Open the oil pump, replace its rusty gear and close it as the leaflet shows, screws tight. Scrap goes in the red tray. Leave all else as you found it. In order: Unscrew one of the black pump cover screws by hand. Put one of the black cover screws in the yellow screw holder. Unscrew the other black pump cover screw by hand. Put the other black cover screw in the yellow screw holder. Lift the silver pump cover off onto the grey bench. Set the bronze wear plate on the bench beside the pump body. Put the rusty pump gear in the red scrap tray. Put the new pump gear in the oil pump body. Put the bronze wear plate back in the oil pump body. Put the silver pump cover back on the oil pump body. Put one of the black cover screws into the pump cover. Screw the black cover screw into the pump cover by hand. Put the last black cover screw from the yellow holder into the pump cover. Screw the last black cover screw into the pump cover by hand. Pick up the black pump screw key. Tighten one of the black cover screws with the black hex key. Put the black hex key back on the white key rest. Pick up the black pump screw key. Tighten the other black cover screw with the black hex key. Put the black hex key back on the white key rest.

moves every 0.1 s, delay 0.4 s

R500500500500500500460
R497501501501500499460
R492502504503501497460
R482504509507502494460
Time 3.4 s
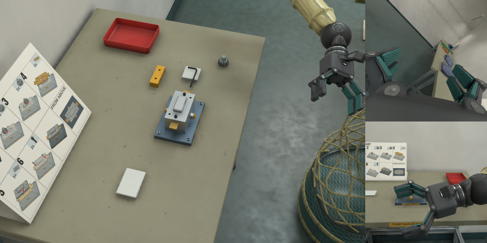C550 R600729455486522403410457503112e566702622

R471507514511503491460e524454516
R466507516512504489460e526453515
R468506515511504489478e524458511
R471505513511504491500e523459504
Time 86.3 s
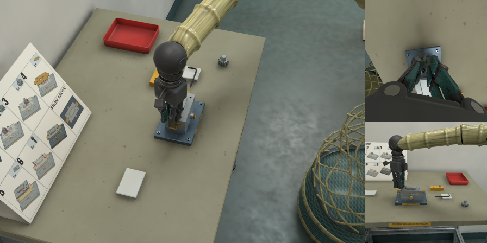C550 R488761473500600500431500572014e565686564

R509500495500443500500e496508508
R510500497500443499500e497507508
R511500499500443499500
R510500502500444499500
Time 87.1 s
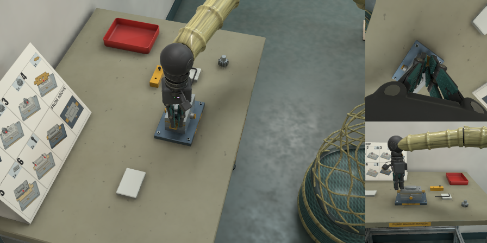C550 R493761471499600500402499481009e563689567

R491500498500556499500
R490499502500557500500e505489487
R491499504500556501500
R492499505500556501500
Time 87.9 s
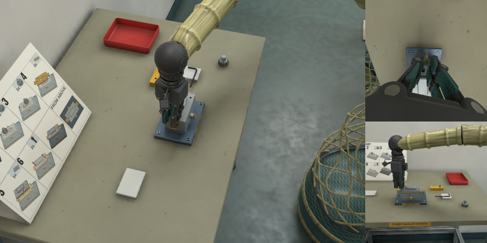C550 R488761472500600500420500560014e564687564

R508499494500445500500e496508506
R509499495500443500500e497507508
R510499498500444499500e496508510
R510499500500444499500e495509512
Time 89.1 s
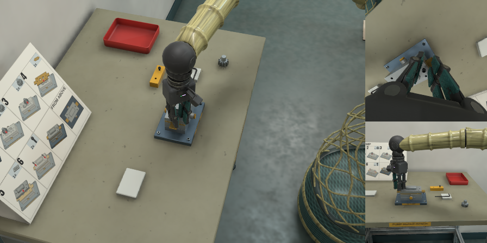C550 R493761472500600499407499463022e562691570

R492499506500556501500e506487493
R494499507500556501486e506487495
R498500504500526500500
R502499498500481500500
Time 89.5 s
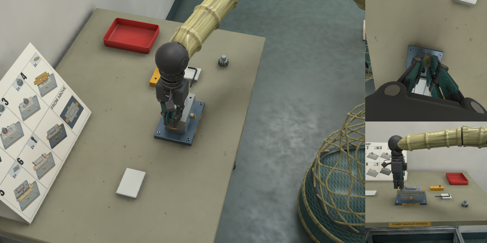C550 R489761472500600500411501545014e564689565

R505499494500453500500
R508499494500445500500
R509499496500444500500
R510499498500443499500
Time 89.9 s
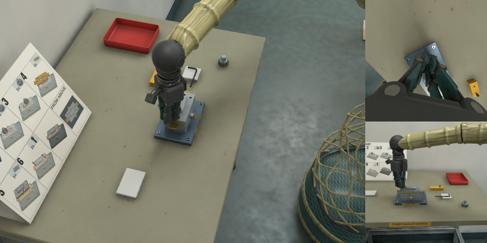C550 R487761474500600500445500583009e566685563

R510499500500444499500e496507511
R510499502500445499500e497506512
R509499503500451499500e497507511
R505500502500472499500
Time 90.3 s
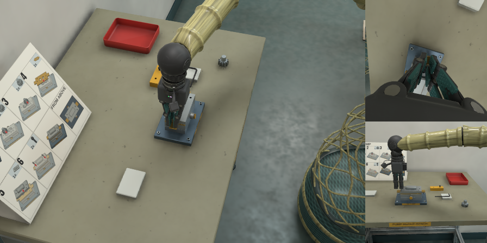C550 R491761471499600500401499516009e564688566

hold
R501500499501499499500
hold
hold
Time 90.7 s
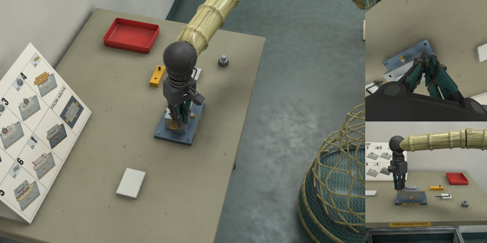C550 R494761472499600499417499444008e562691571

R497500498499524500514e506484490
R493500497499547500506
R491500498500556500500
R489500500500556500500e506489485
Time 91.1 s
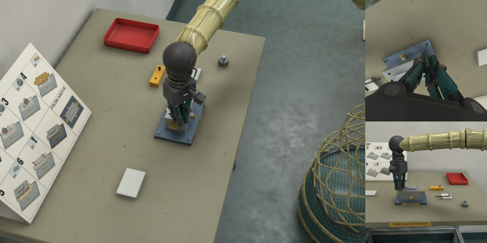C550 R494761472500600500419500442008e562692571

R489500503500556501500
R491499503500556501500
R493499505500556500500
R493500508500556500486
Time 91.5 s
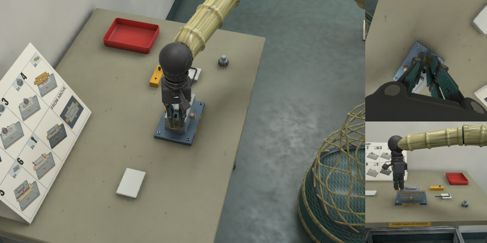C550 R491761471501600499400501504014e564687566

R497499504500526501500
R503499497500481501500
R506499494501453500500e496508504
R508499494501445499500e496509505
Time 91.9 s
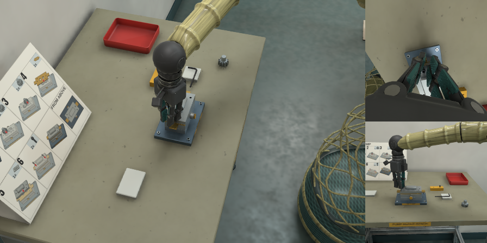C550 R487761473500600500437500578014e567683561

R509499496500443499500e496508509
R510499498499444499500
R510499500500444499500
R510499502500444499500
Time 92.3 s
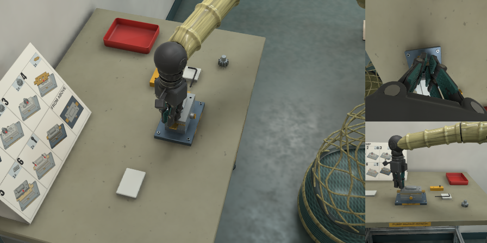C550 R489761472499600500417499555009e566683562

R507499503500458499513
R500499501500501499500
R494499498500539499505
R492500497500554499500e505490484
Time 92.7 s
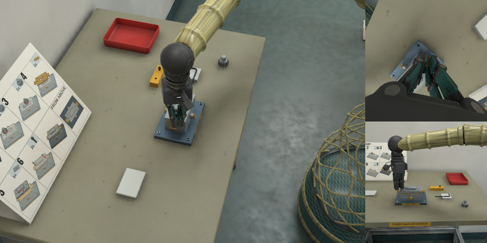C550 R493761471499600500404499474009e564686566

R490500499500556500500
R490499503500556500500
R491500505500557500500
R492500507500556501500
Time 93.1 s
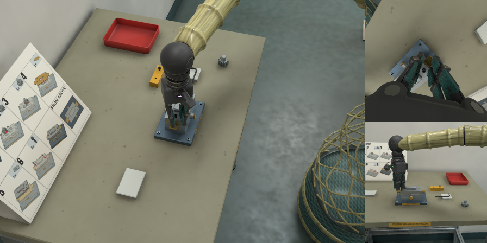C550 R492761471500600499401500487016e564688568

R494499507500553501486e507487492
R499499502500518500500
R503499496500474500500
R506499494500449500500
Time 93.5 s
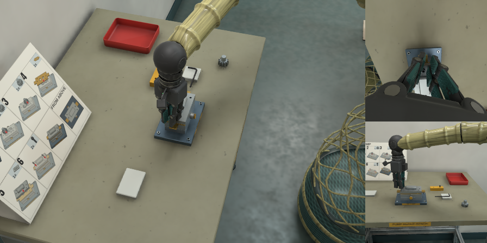C550 R488761473500600500425500566014e566684562

R508499494500443500500
R509499496500443500500
R510499498500444500500e496506511
R510499500500444499500e496507512
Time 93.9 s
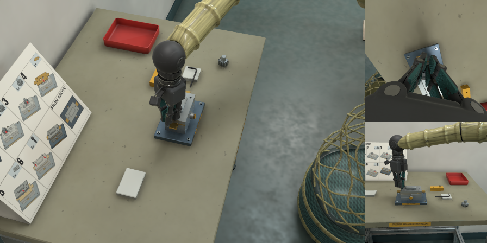C550 R488761473500600500428500569008e567682561

R510499502500444499500e495509514
R506499502500465499514e497506509
R499500500500509499500e501499497
R493500497500544499503
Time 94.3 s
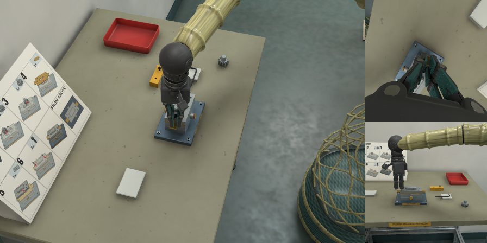C550 R492761471499600500400499491008e565686565

R491501498500556500500
R490500501500556500500
R491499503500556500500
R491499504500556501500e506488489
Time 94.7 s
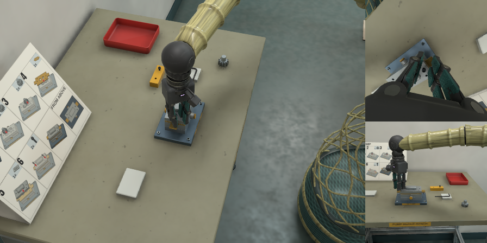C550 R493761472500600500404500470022e564687568

R493500506500556501500e507487491
R495499507500548501486e506489494
R499499502500509500500e501498499
R504499495500467500500
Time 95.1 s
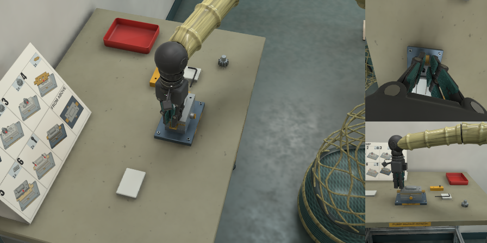C550 R489761472500600500415500553014e565685563

R507500494500447500500
R508500495500444500500
R509499497500444499500
R510499499500444499500e495508511
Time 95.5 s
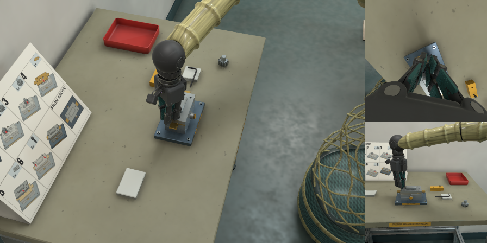C550 R487761473500600500439500580009e567681560

R510498501500444499500e496506512
R510498502500445499500e496508514
R507499503500459499500e496508511
R504500501500481499500e498504504
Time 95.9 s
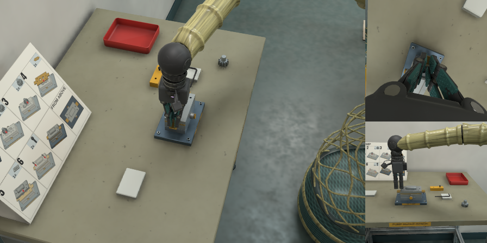C550 R491761471499600500400499507009e565686564

hold
hold
hold
R500496500
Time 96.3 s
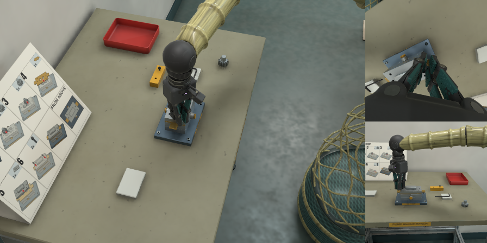C550 R494760472500600499418500443009e563688570

R500492500
R500489500
R500488501
R499483505
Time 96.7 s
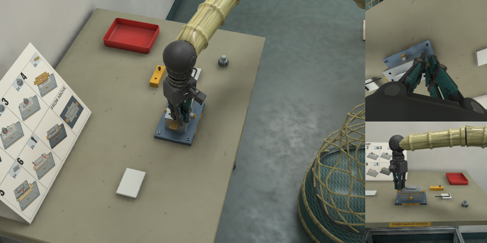C550 R495760472501600500419500442009e563689570

R496477511500501500500
R493469522500502500500
R489464533500502500500
R486467544500502500500
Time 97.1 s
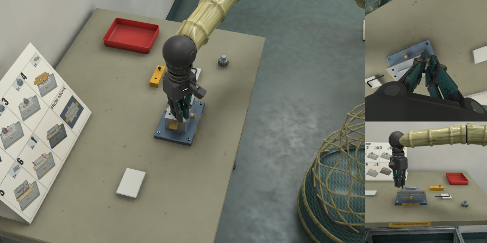C550 R495755473500600500419500442009e564687570

R483476552500503500500
R481488556501503500500
R481499557501503500500e503499534
R483514554500503500500e502504535
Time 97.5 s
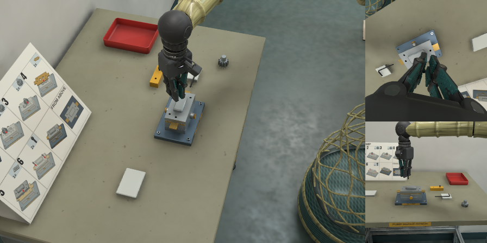C550 R491741484500600499417500444009e566682576

R485527549500503500500
R487542539
R490550529501502500500
R493548521
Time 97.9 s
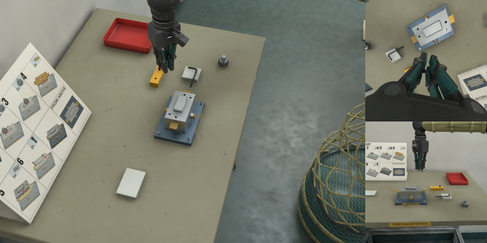C550 R483738508500600499415500448009e567680592

R495540517500501500500
R498528510
R499517504
R500507500
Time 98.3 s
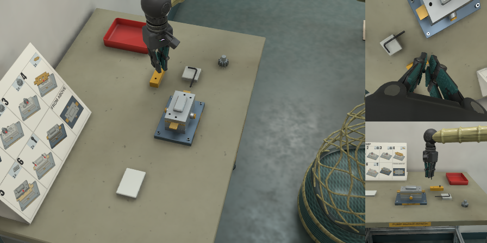C550 R477757524500600500413500451009e566687604

R500503500
R500501500
hold
hold
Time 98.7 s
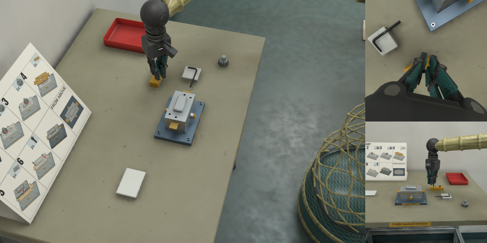C550 R476767528500600500413500451009e565693607

hold
R500500499
R501502499
R501504499
R501505500
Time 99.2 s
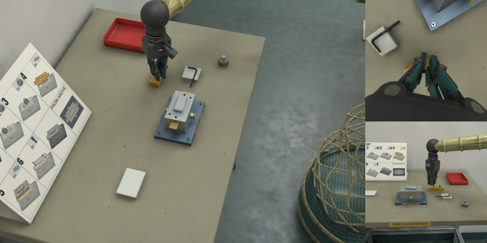C550 R476768528500600500413500451009e564693607

R500505500
R500500500
hold
hold
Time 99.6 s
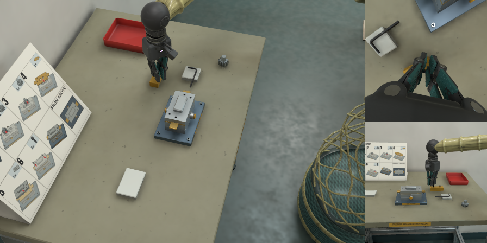C550 R476769528500600500413500451009e564694607

hold
hold
hold
hold
hold
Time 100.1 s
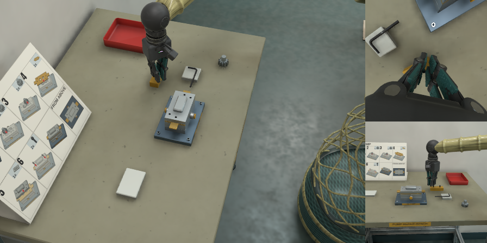C550 R476769528500600500413500451009e564694607

R500502500
R500503500
R500504500
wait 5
R500503501
R501504500
R501504499
R501503498
R500503498
R499504499
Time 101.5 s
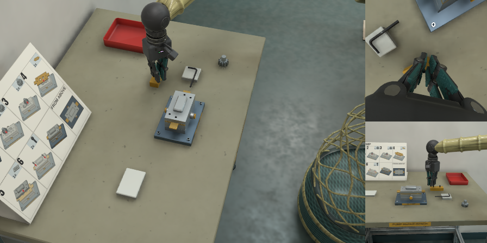C550 R476769528500600500413500451009e564694607

R499504499
R498504500
R498504501
hold
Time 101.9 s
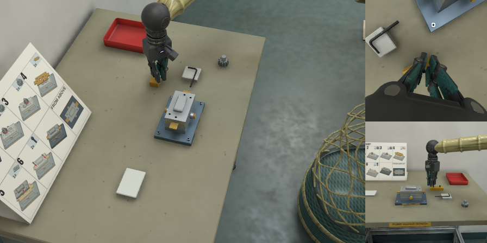C550 R476769527500600500413500451009e564694607

R500503502
hold
R502504501
hold
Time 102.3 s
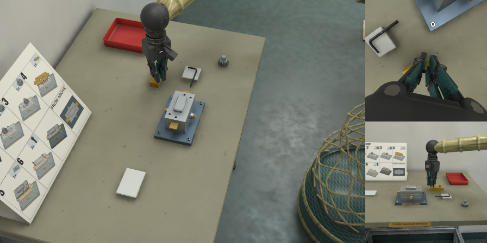C550 R476770528500600500413500451009e564694607

R503504500
R503503499
R504504498
hold
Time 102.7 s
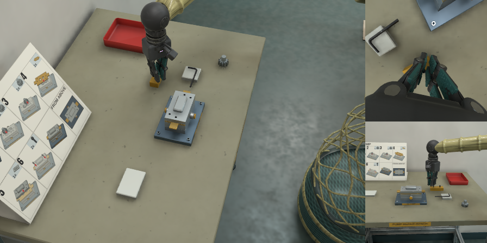C550 R476770528500600500413500451009e564694608

R502504498
R501504497
R500504497
R499504498
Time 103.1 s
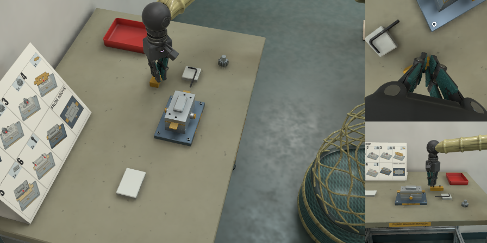C550 R477770528499600500413499451009e565694608

R499504498
R498504498
R497504499
R497504499
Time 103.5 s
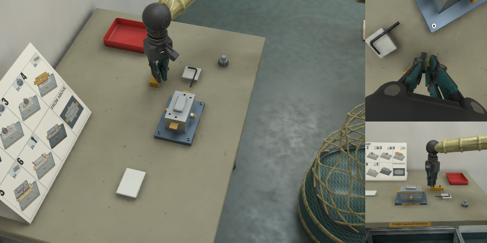C550 R477770527500600500413500451009e564694607

R497504500
R497504500
R497504500
R498504501
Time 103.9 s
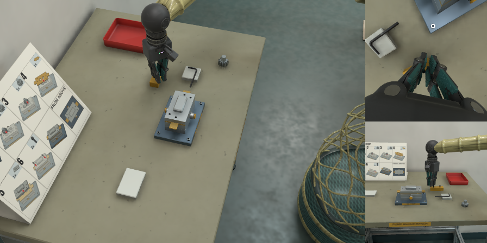C550 R477770527501600500413501451009e564694606

R500503500
R501503498
R501504498
R500504498499501500500
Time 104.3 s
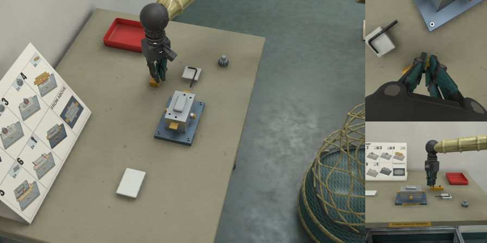C550 R476770527501600500413501451009e564695606

R500503499
R500504500
R500504501
hold
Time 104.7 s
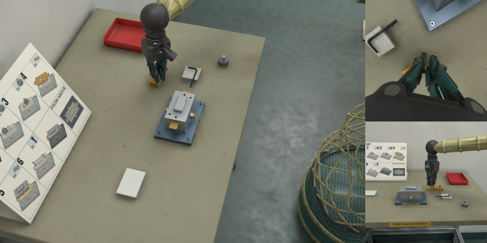C550 R476770527500600500413500451009e564694606

R501503502
R500504501
hold
R499503499
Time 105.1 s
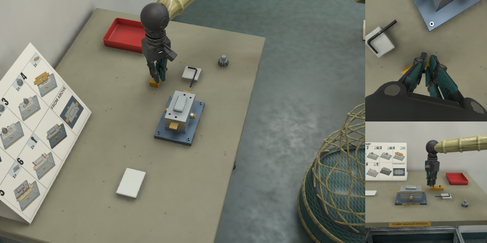C550 R476770527500600500412500452009e564694607

hold
R500504500
hold
R500504501
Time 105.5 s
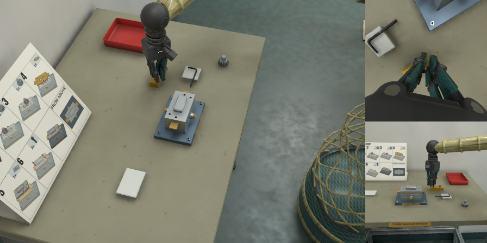C550 R476770528500600499412500452009e564695607

R501504502
R502503502
R501504501
R500503499
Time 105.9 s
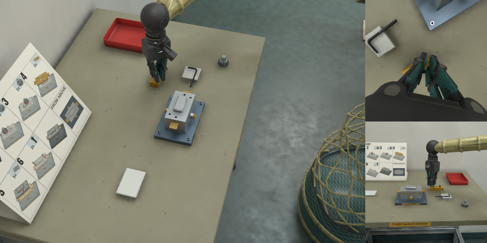C550 R476770528500600500412499452009e564694607

R500504498500499499500
hold
hold
R500504500
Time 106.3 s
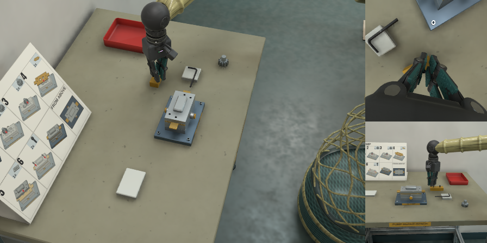C550 R476770528499600499412499452009e564694608

hold
R500503500
hold
R501504500
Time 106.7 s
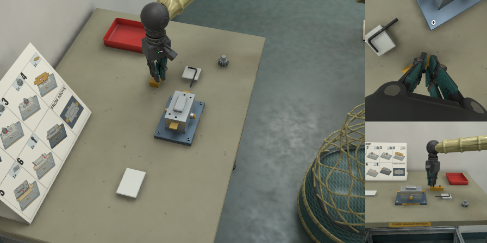C550 R476770528500600500413500451009e564695608

R503504500
R504503499
R504503499
hold
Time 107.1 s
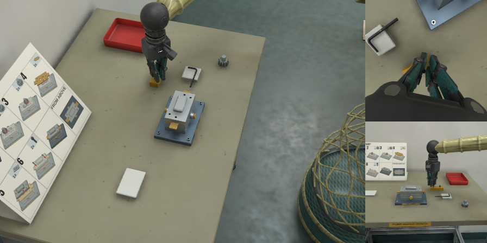C550 R476770528500600500413500451009e564695608

R503504498
R504504497
R503504497
hold
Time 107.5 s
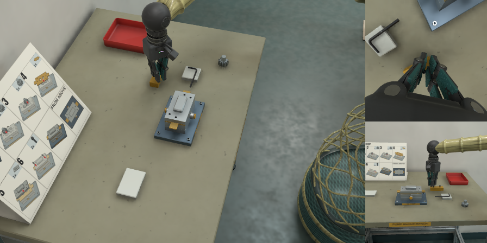C550 R477770528499600500413499451009e564694609

R501504498
hold
hold
R500504498
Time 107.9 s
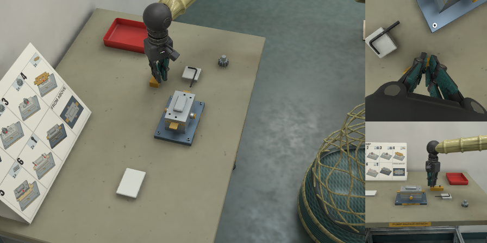C550 R477770528499600500413499451009e565694609

hold
hold
R499504499
R499504498
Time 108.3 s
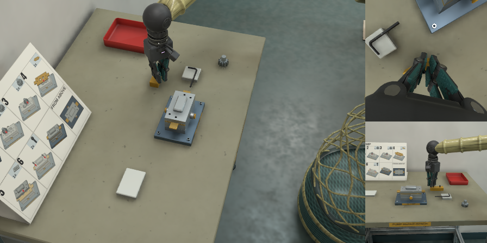C550 R477770527499600500413499451009e564694608

hold
R498504499
R498503500
R498503500
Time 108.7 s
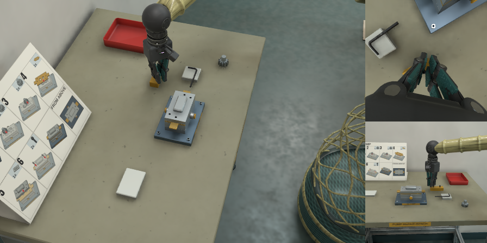C550 R477770527500600500413500451009e564694608

R497504501
R497503501
R499500501
R500500500
